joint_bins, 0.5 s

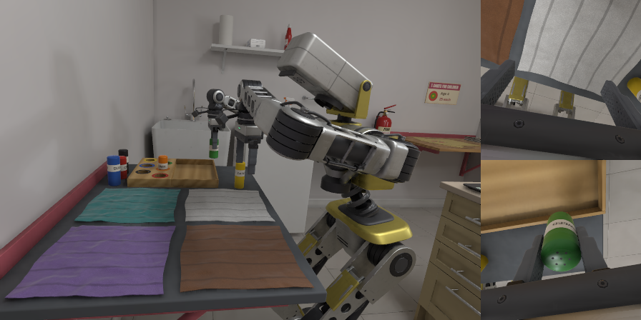R joints 78 85 -57 104 94 -110 23, 355 -445 117, -1 1 -100, -6 -100 -1, 39. L joints 102 12 -76 102 -75 103 -87, 341 -17 149, 0 0 -100, 0 -100 0, 110. Torso joints 270. Base. Camera 581 743 363, -27 -93 -25, -96 27 6

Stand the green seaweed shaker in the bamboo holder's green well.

154 54 111 29 83 121 93 77 128 128 128 128 128 128 128 255 128 128 128 128
